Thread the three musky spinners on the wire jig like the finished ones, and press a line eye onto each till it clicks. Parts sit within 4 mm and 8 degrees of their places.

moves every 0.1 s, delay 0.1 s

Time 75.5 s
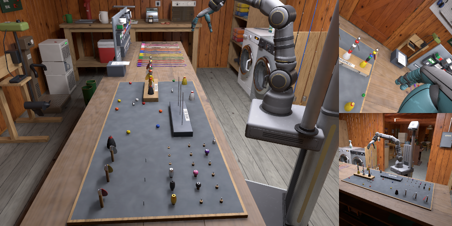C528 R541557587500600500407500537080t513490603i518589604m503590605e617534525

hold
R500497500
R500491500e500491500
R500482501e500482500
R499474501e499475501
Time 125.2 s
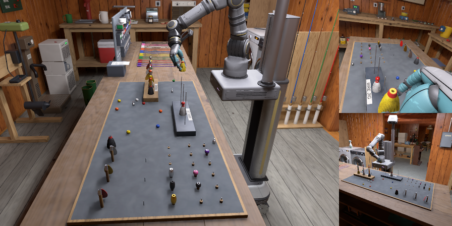C528 R513589525546583469444500417013t513521605i513558606m506536557e574517569

R495493458
R496498466499499500500
R498503479
R498506490
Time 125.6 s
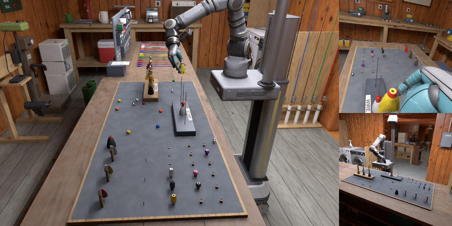C528 R511587510548583471448500415013t513521605i513558606m506536557e571520563

R499504497
hold
hold
Rt501504499
hold
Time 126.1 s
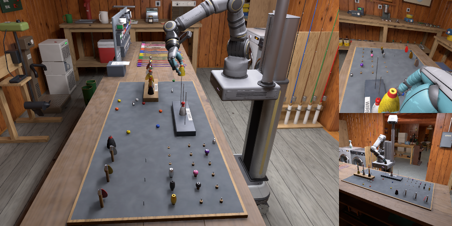C528 R511588508548583470447500415013t513521605i513558606m506536557e571521561

hold
hold
R499500502
hold
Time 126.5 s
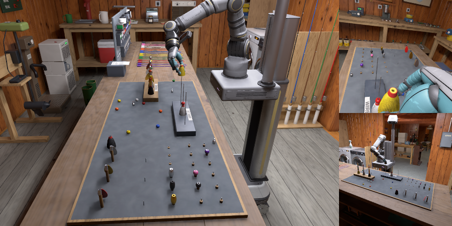C528 R511588508548583470447500415013t513521604i513558606m506536557e571521561

hold
hold
R501501502
R501503502
R501504501
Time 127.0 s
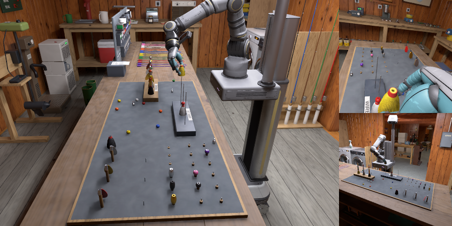C528 R511588509548583470447500415013t513521604i513558606m506536557e571521561

R500505501
R499508501
R499512501
R500519501
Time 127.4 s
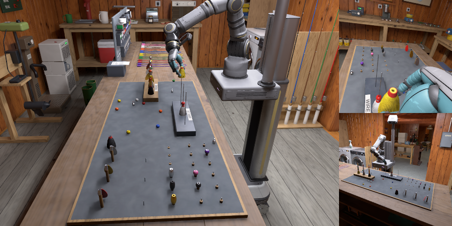C528 R511590509548583470447500415013t513521604i513558606m506536557e570521561

R500526501e493508488
R500535501
R500542501
R500547501
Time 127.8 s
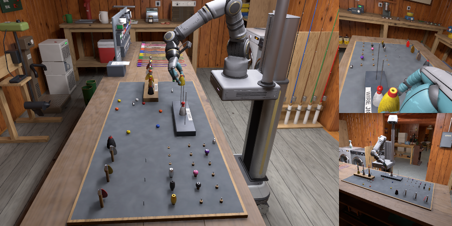C528 R511601509548583470447500415013t513521604i513558606m506536557e568524557

R499548501
R500544501
R500537501t500502499i500497499
R500527501t500501500i500499500e490514489
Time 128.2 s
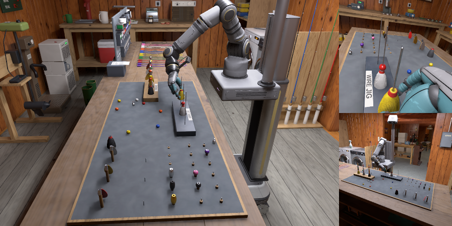C528 R511618509548583470447500415013t513521604i513558606m506536557e561530552

R500519501t500499500i500501500
R500511501t500499500i500502500
R500505501t500498500i500502500
Rt500497500i500503500
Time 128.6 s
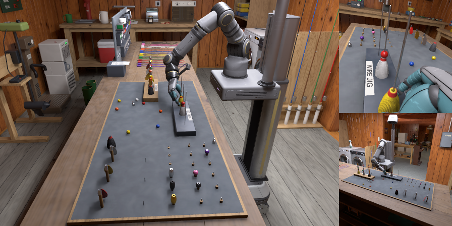C528 R511625509548583470447500415015t513520604i513559606m506536557e558535549

Rt500494500i500506500m500500501
Rt500494500i500506500m500500503
Rm500500504
hold
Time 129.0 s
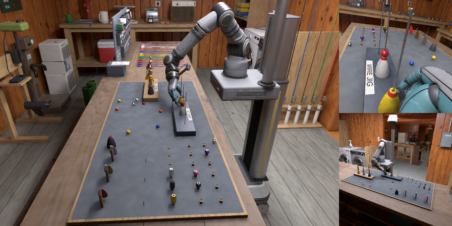C528 R511625509547583470447500415022t513515604i513564606m505536558e558535548

R499499501m500500502
R496494503
R494489505m500500501
R493483510
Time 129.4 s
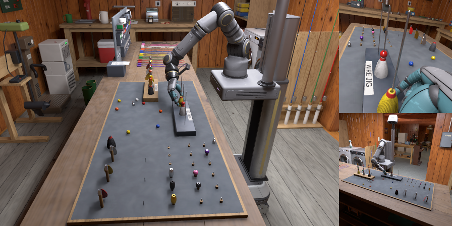C528 R511624509548583470447500415025t513513604i513566606m505536562e558535549

R496479514
R501473521
R507470525
R511466527
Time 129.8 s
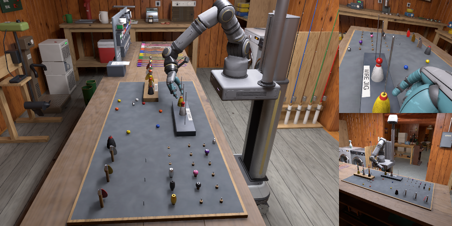C528 R510616514547583470447500415025t513513604i513566606m505536562e559531552

R514465524
R516466517e524479521
R518470508
R520475496
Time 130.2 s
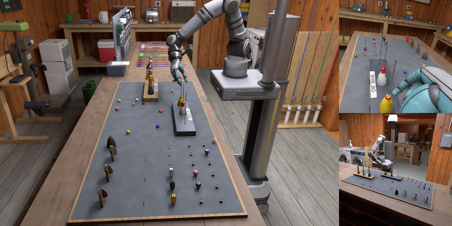C528 R515604522547583470447499415025t513513604i513566606m505536562e567522560

R521479488
R521483481
R520486478
R517489480
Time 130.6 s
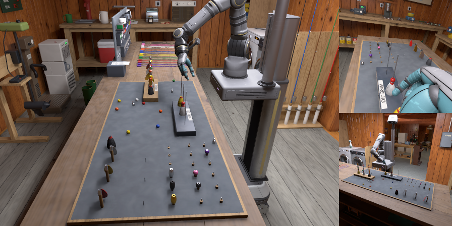C528 R523597517547583470447500415025t513513604i513566606m505536562e575517567

R513491486
R507494493
hold
R501499500
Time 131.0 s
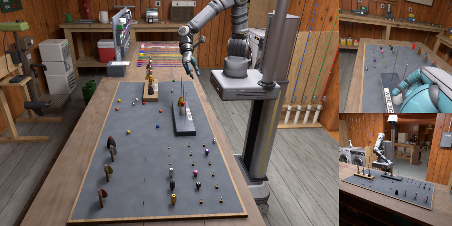C528 R527594512547583470447500415025t513513604i513566606m505536562e579515571

hold
hold
hold
B499505500
B498514500
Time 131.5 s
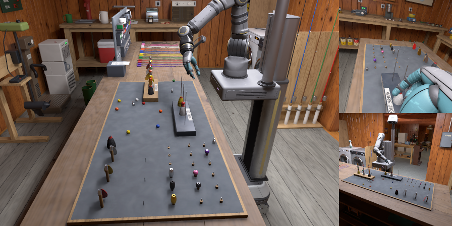C528 R528594512548583470447500415025t513513604i513566606m505536562e579515572

B497524500
B495533500
R499500499 B493541500
B492549499
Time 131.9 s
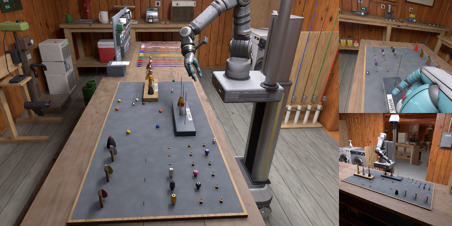C528 R529594503548583470447500415025t513513604i513566606m505536562e581515562

B492556499
B491561500
B491565500
B490568499
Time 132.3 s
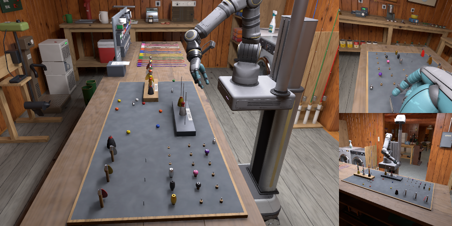C528 R534594480547583470447500415025t513513604i513566606m505536562e586515539

B490569499
B490568500
B490566500
B490563499
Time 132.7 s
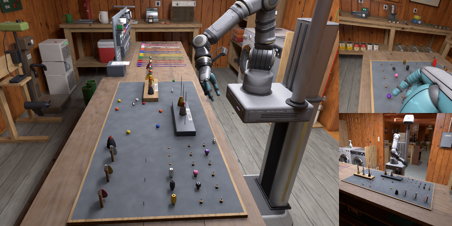C528 R540594451547583470447500415025t513513604i513566606m505536562e592515510

B491558499
B492552500
B493546500
B495538500
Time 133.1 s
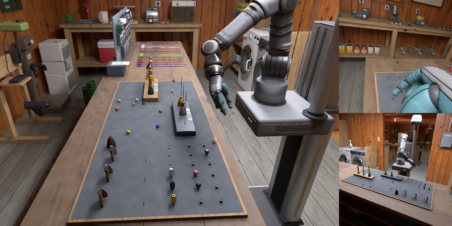C528 R545594426547583470447500415025t513513604i513566606m505536562e597515485

B496529500
B497519500
B499509499
hold
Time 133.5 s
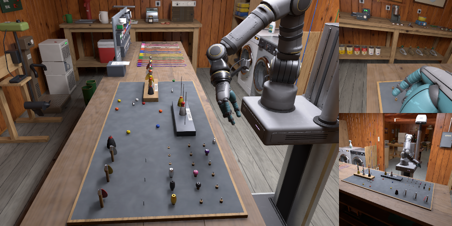C528 R548594413547583470447500415025t513513604i513566606m505536562e600515472

hold
hold
hold
R493499499t500504500i500495500
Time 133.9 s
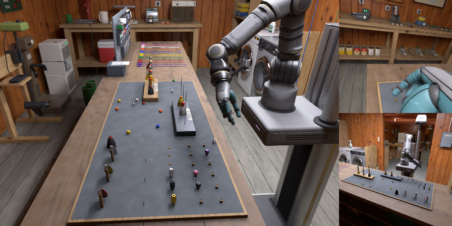C528 R548594413547583470447500415025t513513604i513566606m505536562e600515472

R485499497t500505500i500494500
R474502492501501501500i500494500
R465507486501503502500t500504500i500495500
R457513480502504503500t500504500
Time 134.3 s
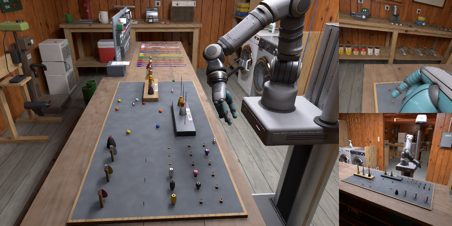C528 R543594411547583470447500415019t513517604i513561606m505536562e597516467

R451518476502505503500t500502500i501495499
R449522473502506504500t500504500i501494499m500500498
R449525472502507504500t499500500i500499500m500501500e471535467
R451528472503507505500t499501500i499502500
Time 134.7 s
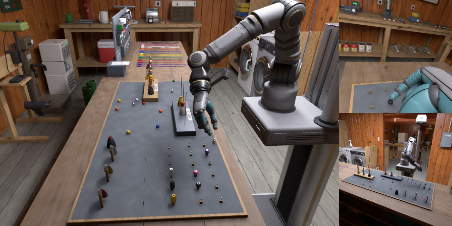C528 R526600403543586470442501418013t513520604i513556605m506536562e587525455

R453531472503506504500m500500501
R456532472502506504500
R460532474501505504500
R466528478501504503500
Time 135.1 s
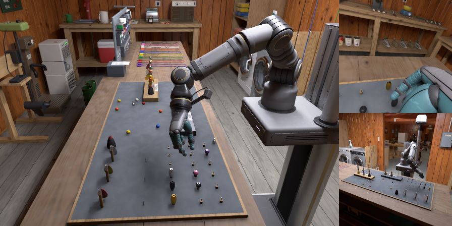C528 R509611392537588471437501423014t512521605i513557605m506537562e576540445

R474525482501503502500
R482519487
R488513491
R494507496
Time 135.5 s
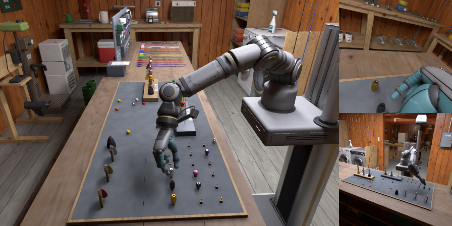C528 R498621385534590472434501425014t512521605i513558605m506537562e568553443

hold
hold
hold
hold
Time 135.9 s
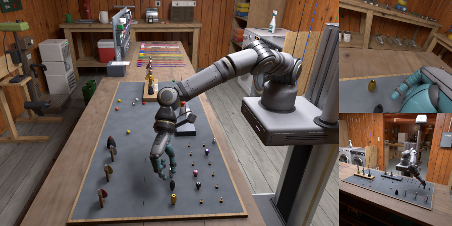C528 R497623384533590471433501425014t512521605i513558605m506537562e567556443

R501505499
R503511498
R504514497
R504513497
R504510498
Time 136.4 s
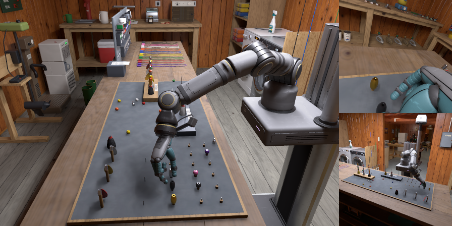C528 R498626383533590471433501425014t512521605i513558605m506537562e567557442

R503508498t500503500i500498500
R502505499t500506500i500496500
R501503500
Rt500505500i500496500
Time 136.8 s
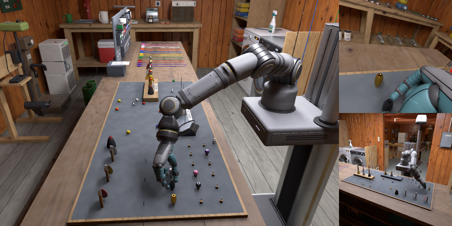C528 R499629382533590471433501425011t512523605i513556605m506536562e567558441

R500500501t500505500i500496500
R500500501t500505500i500496500
Rt500499500i500495500e502501498
Rt501504499i501497499
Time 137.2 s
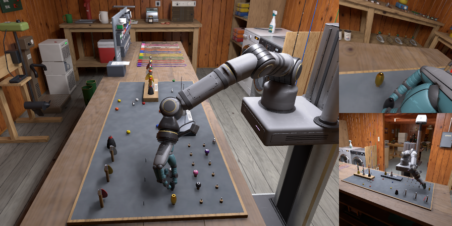C528 R499630382533590471433500425005t512527605i513553605m506536562e567558441

R500499501m500500498
R500494501t501508498i501497499
R500489502t500507498i500496499m500500497
R500483505t500506499
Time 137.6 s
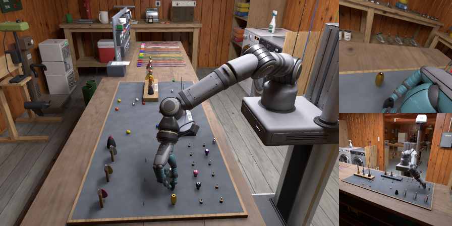C528 R499629382533590471433501425004t513527605i513552605m506537561e567558441

R501480511
R501476522499501500500
R502474533500502500500m500500499
R503472544500504500500e514466511
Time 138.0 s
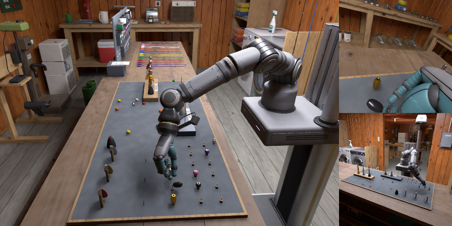C528 R499623385533590471433500426000t513532604i513549605m506536559e569553442

R504470552500506500500t500500501i500501501m500500504e516464514
R505469556500508500500t500503501i500498501e518463517
R505468559500509500500e518464521
R505469560500510499500t500504500i500496500e518467522
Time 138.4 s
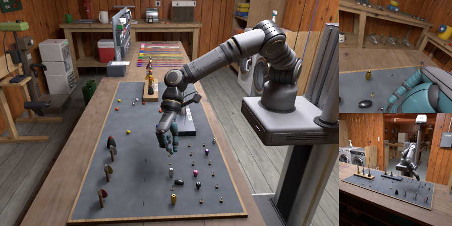C528 R501612402530590468428499431000t513533605i513549605m506536561e574540447

R504471559500510499500i501495500
R503480541501508499500t500505499i500496499m500500499
Ri501495498m500500498
R500498505m500500497
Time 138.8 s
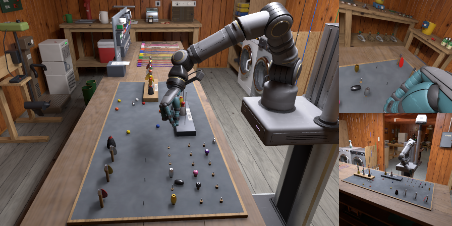C528 R502602422526590464420499440000t513535605i514545606m506536563e580529455

R499500501t501505498i501496499
R500500500t501504498
R501500496500499501500t500498499i500501500
R501501492501497503500t500489500i499508500m500500502
